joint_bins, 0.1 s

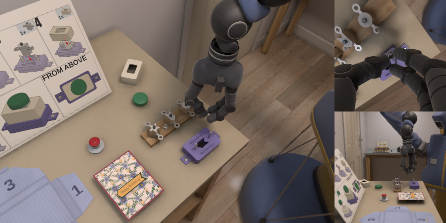R joints 140 21 -115 116 -58 38 11, 609 23 98, 0 8 -100, -100 6 0, 0, tips 0 -12 176, 15 13 179, -15 9 177. Torso joints 375. Base. Camera 745 438 665, -5 -59 -81, -100 0 6

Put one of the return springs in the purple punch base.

127 124 130 127 128 128 127 0 128 128 128 128 128 128 128 128 128 128 128 128 128
